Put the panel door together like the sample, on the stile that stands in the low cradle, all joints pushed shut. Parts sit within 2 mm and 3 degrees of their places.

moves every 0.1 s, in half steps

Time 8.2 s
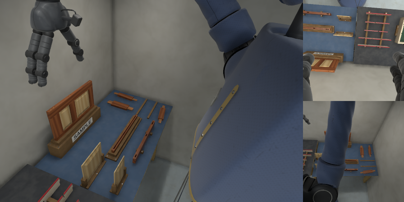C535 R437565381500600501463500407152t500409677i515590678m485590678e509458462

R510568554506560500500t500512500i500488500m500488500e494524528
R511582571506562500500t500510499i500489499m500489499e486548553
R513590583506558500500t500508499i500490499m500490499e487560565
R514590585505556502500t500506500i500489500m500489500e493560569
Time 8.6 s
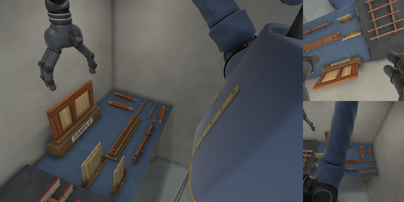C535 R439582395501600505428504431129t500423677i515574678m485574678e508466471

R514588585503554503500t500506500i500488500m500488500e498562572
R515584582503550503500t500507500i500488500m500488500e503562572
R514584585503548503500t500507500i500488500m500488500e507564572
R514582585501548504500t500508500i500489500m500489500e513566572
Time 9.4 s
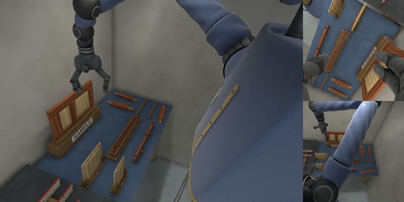C535 R443618433502600504400502496089t500442677i515553678m485553678e513492501

R513572583499542503500t500498500i500499500m500499500
R511574588499542503500t500503500i500499500m500499500
R510578591499542503500
R511578593499542503500t500505500e544564556
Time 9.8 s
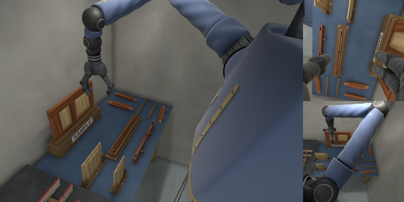C535 R445632449502600502403502522087t500443677i515552678m485552678e520507514

R511576594499542503500t500504500i500496500m500496500e546560551
R511574594499542503500t500511499i500491499m500491499e544562547
R511574594498540501500t500501500i500501500m500501500e546564546
R510572595496540501500e544562541
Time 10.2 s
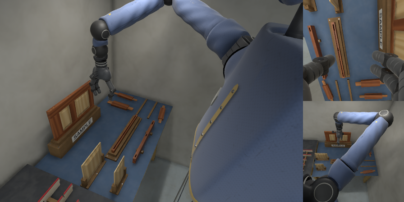C535 R447649470502600499414502551073t500451676i515546678m485546678e530519524

R510574597498540501500e543560537
R510574597498540501500i500502500m500502500e541558533
R509566589498536501500e534550525
R508556576499532503500e533548524
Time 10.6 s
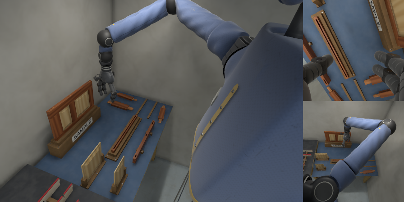C535 R449667493501600496434504575082t500447677i515551678m485551678e538530531

R507548566501528502500e536568527
R507548568500528500500e539596528
R507552572500528500500e543604526
R508552574500528500500e538602520
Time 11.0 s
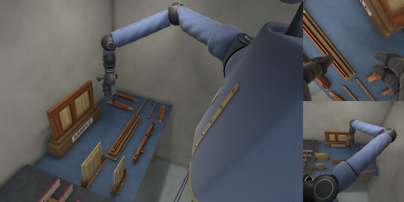C535 R450678508501600494451505587082t500447677i515551678m485551678e546547536

R506550569500528500500e530598512
R506546564500526500500e531592507
R506544564502526499500e527592502
R506544564502526499500e521590498
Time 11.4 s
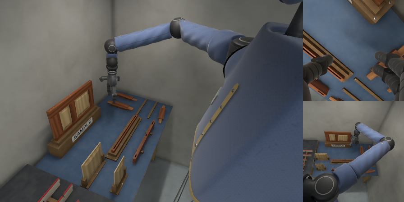C535 R451687521500600493467506594082t500447677i515552678m485551678e552566538

R506544564502526499500e515582494
R507548568503528501500e514580492
R507552572503530501500e508580488
R507556577504530499500e497580482
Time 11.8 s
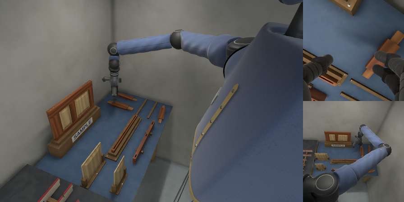C535 R452699538500600494489506599082t500447677i515552678m485552678e556582537

R504560582504534499500e490584476
R507564588506538500500e487584473
R508566585506538500500e485582467
R507562572507536502500e480578467
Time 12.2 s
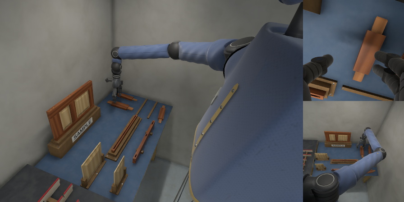C535 R454713557500600495515505599082t500447677i515552678m485552678e554598532

R509552555509530501500e481570469
R506538536509524501500e484560470
R502526516507518502500e483552474
R502520506504514500500e489540477
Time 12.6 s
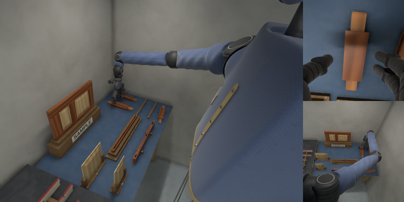C535 R456723566500600498534502594082t500447677i515552678m485552678e553611526

R500508500e488524485
hold
R499496498503500501500
R500496496
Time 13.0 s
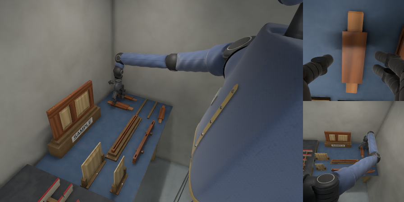C535 R455725567500600500537500593082t500447677i515552678m485552678e553614525

hold
R503500497t500501500i500499500m500499500
R514522492t500505500i500496500m500496500
R521542487t500504500
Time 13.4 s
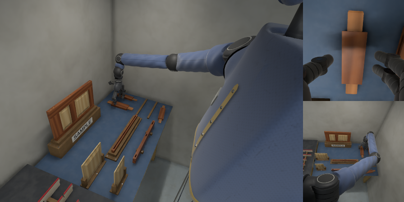C535 R456727566500600500537500593080t500448677i515551678m485551678e554615525

R516546492t500505500i500495500m500495500
R507538495t500505500i500495500m500495500
R502528495t500505500i500495500m500495500
R500518496t500505500i500495500m500495500
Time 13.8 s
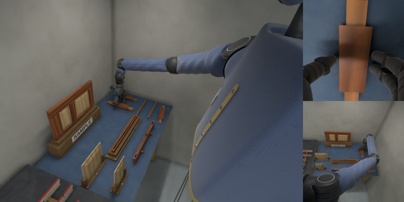C535 R458736565500600500537500593068t500455677i515545678m485545678e554618523

R499506496t500505500i500495500m500495500
R501500497t500505500i500495500m500495500
Rt500505500i500495500m500495500
Rt500505500i500495500m500495500
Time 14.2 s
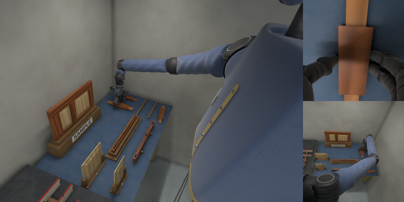C535 R458737565500600500537500593058t500459677i515540678m485540678e554619522

Rt500506500i500495500m500495500
Rt500503499i500499500m500499500
R501496497t500511497i500492498m500492498
R501476497t500520495i500486497m500486497
R502454493499498503500t500524493i500482496m500482496
R502434482499494513500
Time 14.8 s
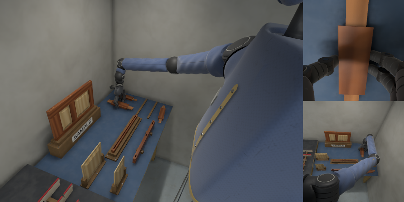C535 R458733565499600500536500593054t500462676i515538678m485539678e556618524

R501428470499488524500i500481496m500481496
R501434454498488529500e596504520
R498442445498488529500e592514509
R496452435499488526500e586520500
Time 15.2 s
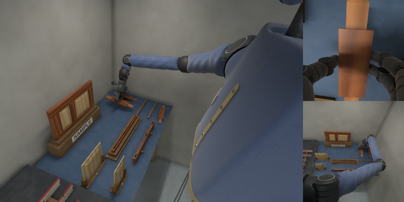C535 R457720557482598499528506596054t500462676i515538678m485538678e576617529

R494452431502488527500e588518500
R497454426503488529500e588510500
R500454418504488531500
R501454409504488533500
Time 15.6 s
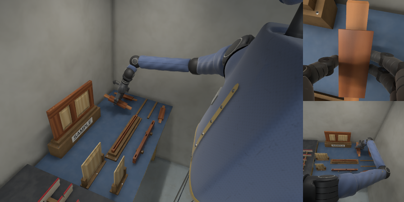C535 R456711543463593500518507598053t500462676i515538678m485538678e595618529

R504456400505488535500
R504456395507488534500e591480503
R507458392508490536500e586478500
R508460389508490538500e581484494
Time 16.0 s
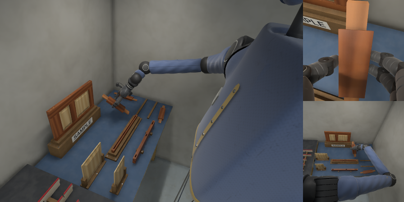C535 R456702522443582502509504599053t500462676i515538678m485538678e613614530

R511464386508492538500e577492489
R517468384510494537500
R518470381510496537500
R521472380511498539500
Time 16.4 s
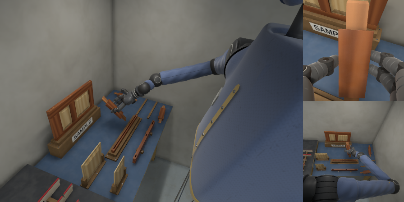C535 R458695499424565504504498600053t500462676i515538678m485538678e627615526

R526474376512500541500
R532478378512502541500e568588422
R535482381509506539500e565604403
R535488387509510539500e563618383
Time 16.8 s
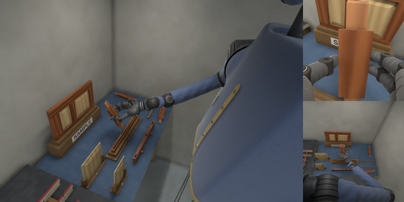C535 R463690474410543509506492600053t500462676i515538678m485538678e640632512

R539494392508512536500
R540496394506514536500e553612361
R547502389502520538500e529596377
R550508388500524539500e499586395
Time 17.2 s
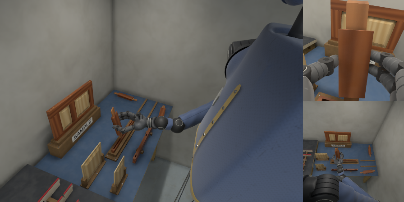C535 R471689453404519519517492598053t500462676i515538678m485538678e650654486

R544518403497526536500e494584386
R531526426495526530500e501582373
R517518457497518519500
hold
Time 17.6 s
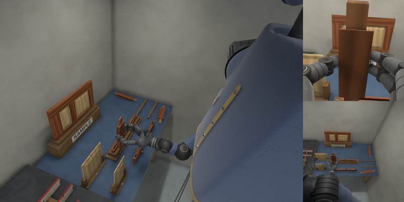C535 R478692438406501534534499594053t500462676i515538678m485538678e649669464

hold
hold
R484500504498500501500
R469500508
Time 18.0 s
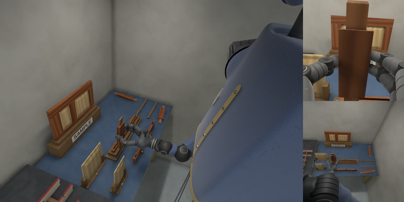C535 R477693438406500534534500594053t500462676i515538678m485538678e648670463

R460500514498498501500
R465502514
R476504510
R486506503
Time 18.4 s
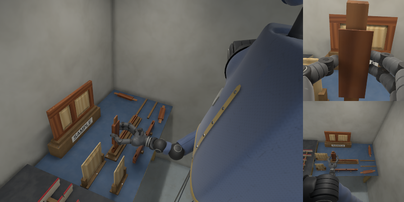C535 R470694441406500534534501594053t500462676i515538678m485538678e643672464

R496508500
R499510498
R501512497
R501514497e497498508
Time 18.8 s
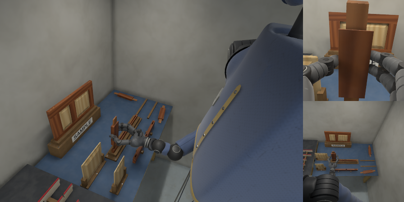C535 R469696442406500534534501594053t500462676i515538678m485538678e643672463

R501516497499500498500
R501520497
R503526497
R503528497
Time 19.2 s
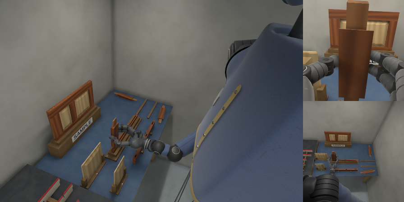C535 R469699442406500534534501594053t500462676i515538678m485538678e642673463

R501530497
R501532497
R501530497
R501528497
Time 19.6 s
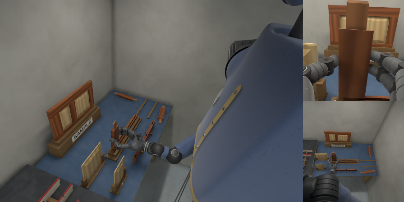C535 R469705442406500534534501594053t500462676i515538678m485538678e641674462

R501526497
R501522497
hold
R502512499
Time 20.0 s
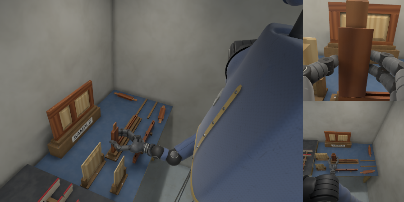C535 R469708441406500534534501594053t500462676i515538678m485538678e641674461

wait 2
R501506497
R500504496t500517496i500486497m500486497
Rt500506499i500495499m500495499
R501502497t500499500i500501500m500501500
Rt500498500i500502500m500502500
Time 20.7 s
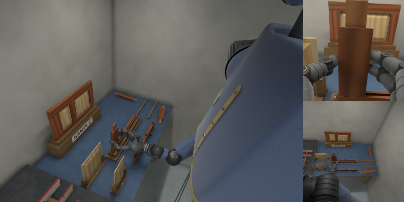C535 R469708441406500534534501594055t500461676i515538678m485539678e641674461

R501502497500500500500t500497500i500503500m500503500
Rt500497500i500504500m500504500
Rt500491500i500507500m500508500
Rt500493500m500506500
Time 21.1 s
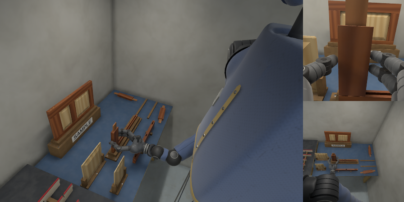C535 R469709441406501534534501594063t500457676i515542678m485543678e641674460

hold
hold
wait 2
R503496497
R507494495
